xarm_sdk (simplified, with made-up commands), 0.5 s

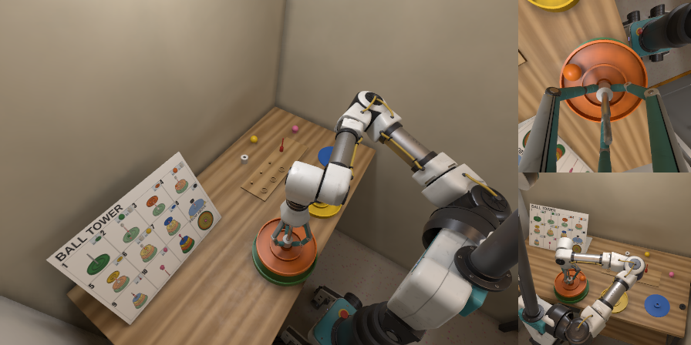R 376 107 103, -3 1 -100, -74 67 3, 26, tips 0 -20 198, 17 10 199, -17 10 199. Base. Camera 191 453 862, 45 -47 -76, -68 -73 5
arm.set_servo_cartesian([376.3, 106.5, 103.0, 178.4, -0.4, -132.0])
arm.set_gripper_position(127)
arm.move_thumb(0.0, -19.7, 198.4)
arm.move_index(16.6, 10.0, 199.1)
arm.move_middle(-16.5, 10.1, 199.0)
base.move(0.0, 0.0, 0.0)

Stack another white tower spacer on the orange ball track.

arm.set_servo_cartesian([376.9, 106.2, 113.2, 178.4, -0.4, -132.0])
arm.set_gripper_position(179)
arm.move_thumb(0.0, -27.0, 198.2)
arm.move_index(23.2, 13.8, 198.8)
arm.move_middle(-23.4, 13.9, 198.9)
base.move(-0.1, -0.2, 0.0)
